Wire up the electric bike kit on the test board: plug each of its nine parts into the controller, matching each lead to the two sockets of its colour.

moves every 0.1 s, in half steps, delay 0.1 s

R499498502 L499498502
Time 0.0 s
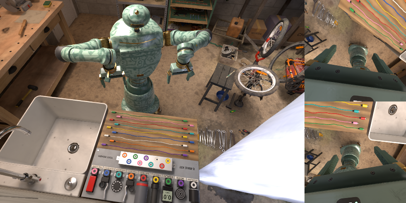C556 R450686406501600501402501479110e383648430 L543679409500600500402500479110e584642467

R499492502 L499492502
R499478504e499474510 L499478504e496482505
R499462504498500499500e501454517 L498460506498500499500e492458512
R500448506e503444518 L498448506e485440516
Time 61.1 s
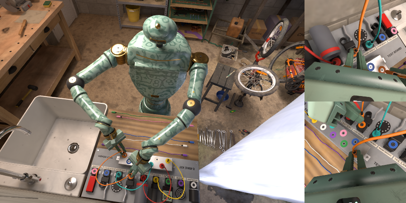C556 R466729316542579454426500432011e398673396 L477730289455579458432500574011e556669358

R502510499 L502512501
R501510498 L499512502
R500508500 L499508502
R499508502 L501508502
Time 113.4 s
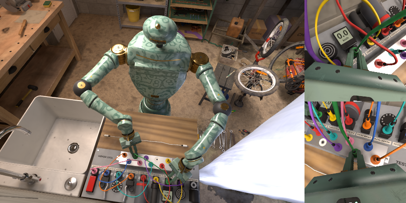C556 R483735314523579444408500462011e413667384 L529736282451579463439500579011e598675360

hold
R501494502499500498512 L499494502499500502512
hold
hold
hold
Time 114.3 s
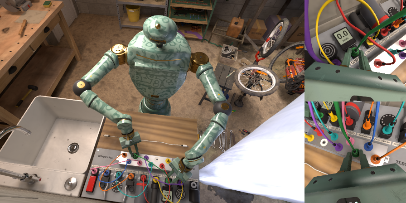C556 R482732315524579443408501462023e411665385 L530733283451579463439500579023e601673360

R486422531501498502500 L525424522501500498500
R487412523507490504500 L519414520504506495500
R488404513513482506500 L511406514507514492500
R490404505516474509500 L505402510510518486500
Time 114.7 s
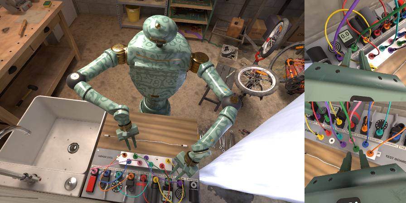C556 R479714321525581447410500457023e406652390 L534716287452580465441500581023e607662362

R491406503518472510500 L503404509511522483500
R490406505519472512500 L503402511512522481500
R487408509521472515500 L504402514513522477500e443436489
R481414513520474516500 L510406524514520475500e447434497
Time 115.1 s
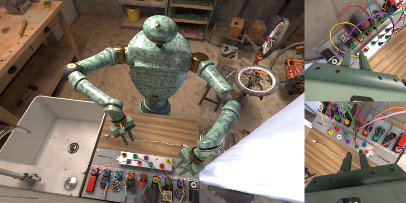C556 R477696322528588462419500441023e407643391 L536698289458588477453501588023e601654360

R471422521520476518500 L515414534512520472500e456438501
R458440529521478521500 L521434548511518472500
R445464538520480523500 L529462563511516472500
R440494539520480525500 L532494568511516470500
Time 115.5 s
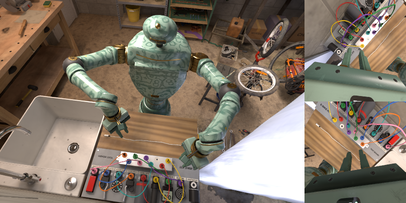C556 R469679327519597483433500426023e411633392 L540679298476597491468501595023e594639362

R441520537520480525500 L531518565511516470500
R444538533519480527500 L528538561510516467500
R451550531519482527500 L526550554510514467500
R458554527517484528500 L520554546507514469500
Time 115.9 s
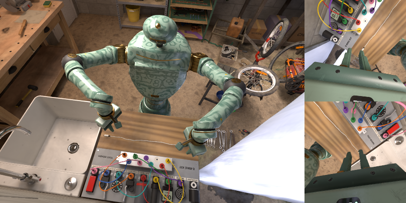C556 R457684335502600498446500416023e411633393 L546684311499600499480501598023e598637364

R464556523516482530500 L519556541507514469500
R466556521516482530500 L516558536506514466500
R469558520514484529500 L515558534504512466500
R471556519512484529500 L514556531503512468500
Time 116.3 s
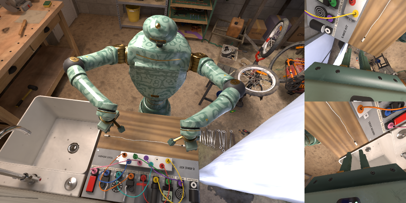C556 R449697340480598509458500409023e413636389 L551697320523597502490501600023e595638362

R473556519512484531500 L514556531503512468500
R476556518512484531500 L514556529501510467500
R476554516510486530500 L512554529501510467500
R475554515509486532500 L510554528501512469500
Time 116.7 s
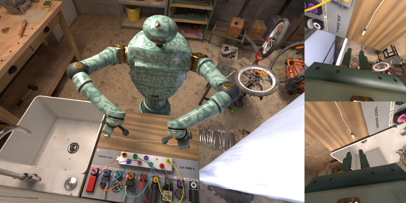C556 R444708343460591514468500405023e417639386 L554708325544590501498501600023e590640360

R476554516509484532500 L510554528499512468500
R481552515507484533500 L512554524500510466500
R481552513505486533500 L508554521499510468500
R484560510506488529500 L507560517498510470500
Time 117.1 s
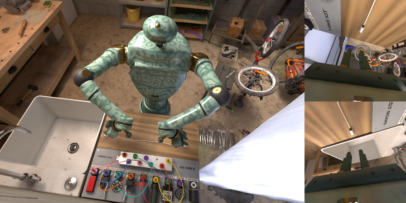C556 R439720347437577514479500402023e423645380 L556721331565576496506500600023e580645358

R489568507505488526500 L506568514497508474500
R494564505503492520500e524562482 L502564509496506484500e471562493
R499554502e504560493 L501552504498502493500e493558496
R501538502 L501536502
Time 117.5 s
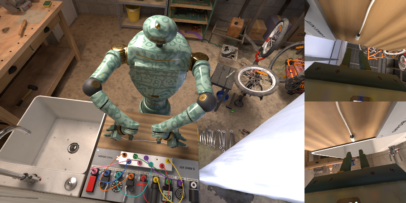C556 R436737348422561511487501401023e431659375 L557737334578562490513500599023e570659356

R501520502 L499520502
R502510501 L499510502
hold
hold
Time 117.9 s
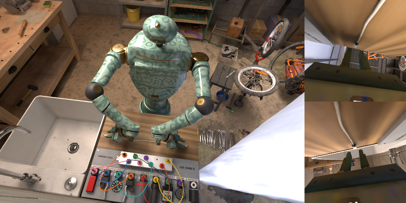C556 R436741348422562511487500401023e432662375 L557741334578561490512500599023e569662356

R499498502
hold
R495504503 L504504499
R487512502 L511514497
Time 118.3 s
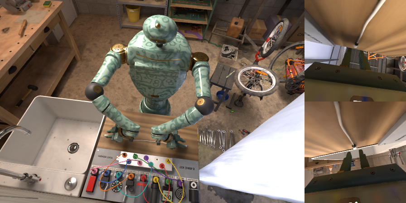C556 R436741348422562510487500401023e432662375 L557741334578562490512500599023e569662356

R487518502500498500500 L513518498502500501500
R491518502 L508518500
R495514503 L504514499
R498510501 L502510501
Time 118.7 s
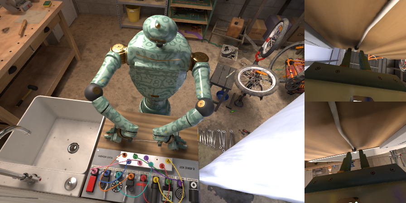C556 R434745349422562510488500401023e430665375 L560745334578562491512499599023e571665356

L501506502
hold
hold
R499500502500500500477 L500498500500502500477
hold
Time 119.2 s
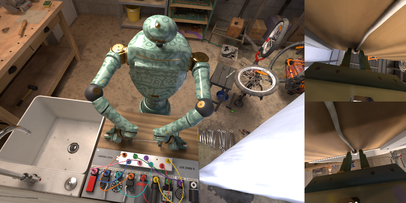C556 R434746349422562510488500401023e430666375 L560746334578562490513499599023e571666356

hold
hold
R500494500 L500494500500498500500
R502476499499502498500 L498474499499496504500
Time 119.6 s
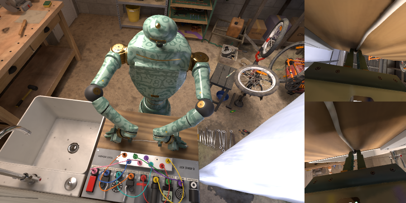C556 R434746349422562510488500401011e430666375 L560746334578562490513499599011e571666356

R506454500498504491500 L496452499500492508500
R511434497497508482500 L497440497502486515500
R514426496495514474500 L498438493502478521500
R516430494494516471500 L498444491501474525500
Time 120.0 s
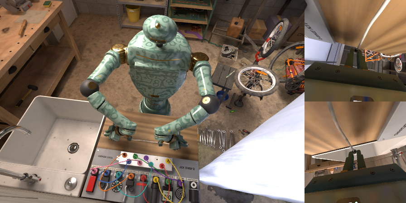C556 R435735348429569512483499401011e426658377 L559735333573569497505500600011e575658356

R515436492495516469500 L499452489499474525500
R518440489493516469500 L502458486497474524500
R520442487492518471500 L504460480497472524500
R525444485492520472500 L507464477496470522500
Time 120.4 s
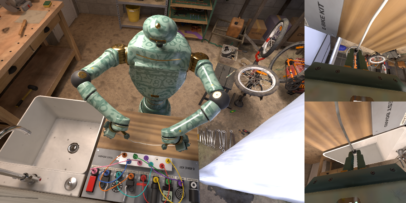C556 R439721346449585515471500404011e418648382 L559725330558581509484500599011e584650357

R529446479489522474500 L507466475494470519500
R530448476488522476500e493486510 L508470473494470519500
R533448472488524476500 L509470469492470519500
R536450471488526478500 L512472468491468516500
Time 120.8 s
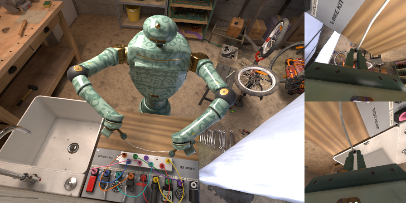C556 R446709341470594515455500411011e415643386 L561718323541590518462499592011e590647359

R538452470487526480500 L512472468491468516500
R539452468487526481500 L514474469490468514500
R541452466485528481500 L512474466490468514500
R542454465484528483500 L512474466488468513500
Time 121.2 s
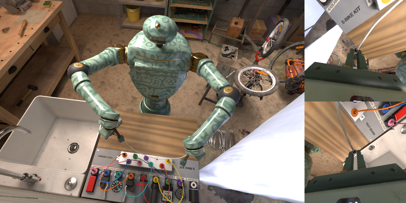C556 R455696332490599509435500424011e417638386 L563711315523595519437500578011e595645360

R544456463484526485500 L513476464488468513500
R548456464482526484500 L513476464486468512500
R550456465482526484500 L513476464486468511500
R554456466480524484500 L511476464484468510500
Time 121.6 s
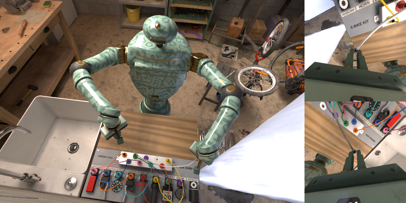C556 R464688325501600499423500437011e421635385 L566707307512598515422500562011e597644361

R560460466477522485500 L510478461483470509500
R574464468474520484500 L510478461481470509500
R587470474472512483500 L508478461480472511500
R597482483472502483500 L506478460478474510500
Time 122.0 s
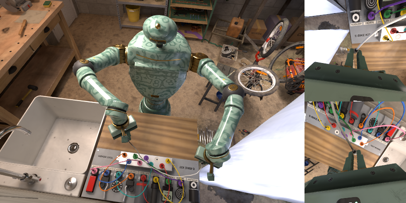C556 R482679317513597477413500451011e427632383 L568701297500600502408500540011e599643362

R603494489470496483500e521498492 L504478459474474509500
R605502492470492483500 L498482458471478508500
R600514492472492483500 L494486458469484507500
R578548492477494485500 L487492461466490509500
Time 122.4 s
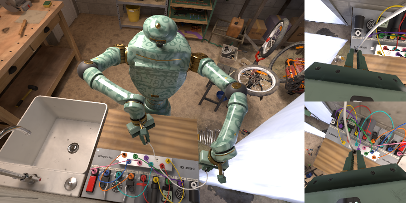C556 R502678314524589460414500448011e431632382 L568698289496599483403500525011e602642363

R553580491484496489500 L482500463464496508500
R531596493490496493500 L481516465464498508500
R519602493491498495500e505552483 L482536470464500508500
R508604494e505554485 L487566480467500507500
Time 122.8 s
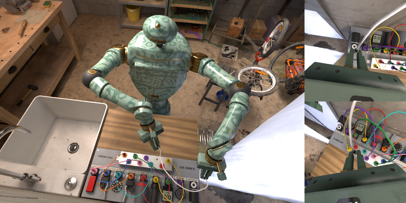C556 R513698311531581451415500447011e435643376 L564701280490589455402500521011e608645365

R506602495497498497500e504556487 L491588489474502505500
R504600495497498497500 L495598496480502503500
R504592495496500499500 L498592501487500502500
R502572499496500499500 L499576504491500502500e501534496
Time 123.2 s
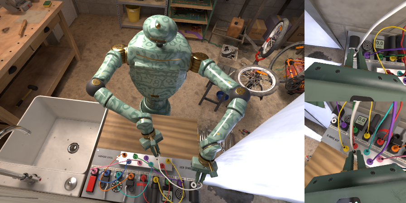C556 R514718310533580449416501446011e436653374 L563719278488581442402500521011e611652365

R500550500 L501556504e495524494
R498530499 L499532502498502501500e499516498
R499514502 L499516502
R501506502
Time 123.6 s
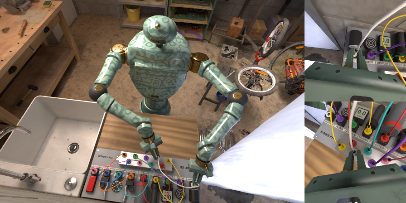C556 R515728309533579448416500446011e437661373 L562729278486579440402500522011e611658364

L501500502
hold
hold
R499498502
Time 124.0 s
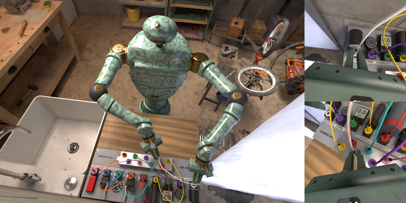C556 R515729310533579448416500446011e437662373 L563730278486579440402500522011e611659364

hold
hold
hold
hold
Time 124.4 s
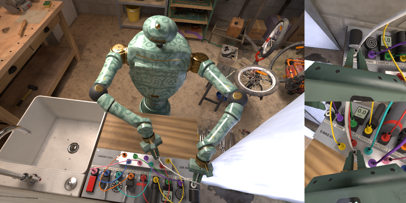C556 R515729310533579448416500446011e437662373 L563730278486579440402500522011e611659364

hold
R499506502 L500506500
R501512504 L500512500
R501512502 L499512502
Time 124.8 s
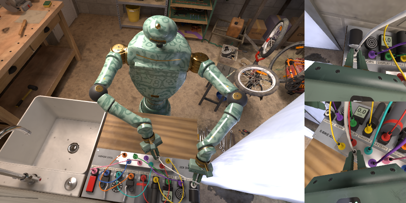C556 R515730310533579448416500446011e437662373 L563731278486579440402500522011e611659364

R499508502 L499510502
R499510502 L499510502
R499512502 L500510500
R500518500 L500518500
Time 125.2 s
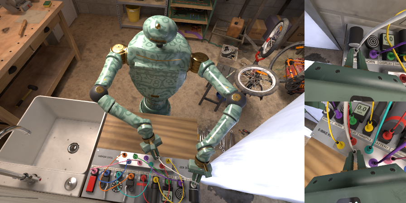C556 R515732310533579448416500446011e437664373 L562734278486579440402500522011e611660364

R500526500 L501526502
R500534500 L499536502
R500540500 L500540500
R500536500 L499536502
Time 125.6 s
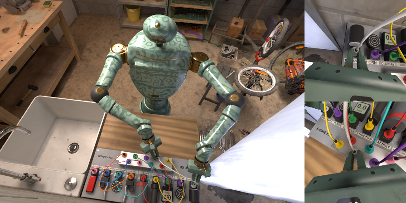C556 R515735310534577446416500446011e437667373 L562736278486577438402500521012e610663364

R500532500 L500532500507500498500
R500516500 L499516502
R500498500e507482498 L499498502
R500496500e507482498 L499494502
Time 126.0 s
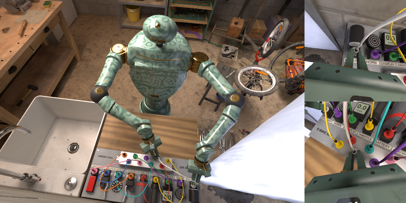C556 R515735310534578447416500446011e437668373 L562736278486578439402500521011e610663364

R499494502
hold
hold
hold
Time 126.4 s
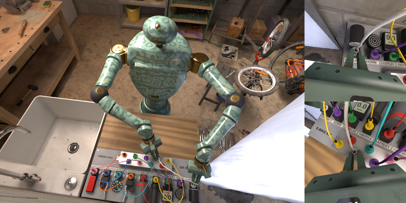C556 R515735310533579449416500446011e438666373 L562736278487579440402500521011e610662364

hold
hold
hold
hold
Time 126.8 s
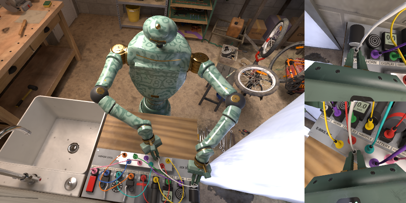C556 R515735310533579449416500446011e438665373 L562736278487579440402500521011e610662364

R499496502498500499512 L499494502500500500512
hold
hold
hold
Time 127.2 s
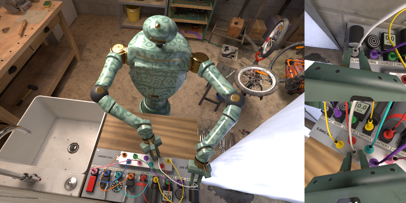C556 R515734310533579448416500446023e437665373 L562735278487579440402500521023e610662364

R499500502 L501502502
R495484509 L503486511
R488464519 L505464525
R480448532502500501500 L508446536e530460519
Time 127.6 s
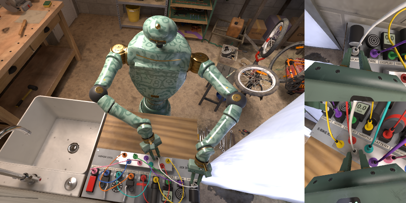C556 R514732311534579448416500446023e437664373 L563733279487579440402500521023e611661364

R478436539504500501500 L508434542502500499500
R473428540505500504500 L508426548504500499500
R473426542505500504500 L509422553506500500500
R477430543505500504500 L511426562507500498500
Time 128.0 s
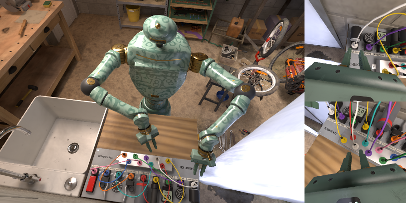C556 R509717319532580450416500446023e429654376 L565718289487580441402500521023e619652370

R481438542507500504500 L510434570509500498500
R485450542507500504500 L512448579
R490460539505500504500 L512458585506500500500e540478547
R497470532505500504500 L511470581507500498500e535482544
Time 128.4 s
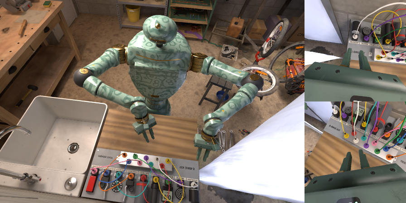C556 R505705328531583453416500446023e423643381 L568705305488583445402500521023e628645379

R500478527 L508480571e528488538
R500486521501500502500 L506488558504500499500e522496530
R500492515501500502500 L504492543504500499500
R502496507 L503496524
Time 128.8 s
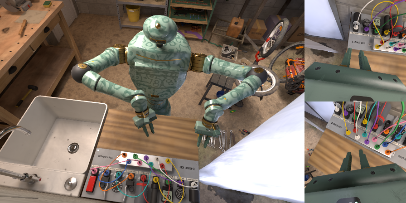C556 R505700334529584455416500446023e422637383 L570700320488584447402500521023e636643389

R501498502
hold
hold
hold
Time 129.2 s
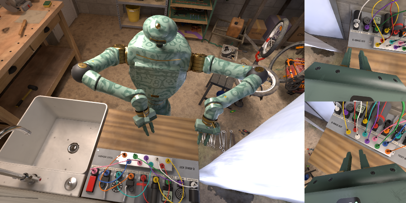C556 R505700334529585455416500446023e422637383 L570700321489585448402500521023e636643389

hold
hold
hold
hold
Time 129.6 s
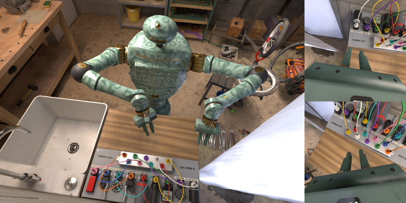C556 R505700334529585455416500446023e422637383 L570700321489585448402500521023e636643389

hold
hold
hold
hold
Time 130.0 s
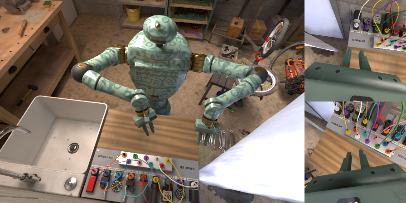C556 R505700334529585455416500446023e422637383 L570700321489585448402500521023e636643389

done
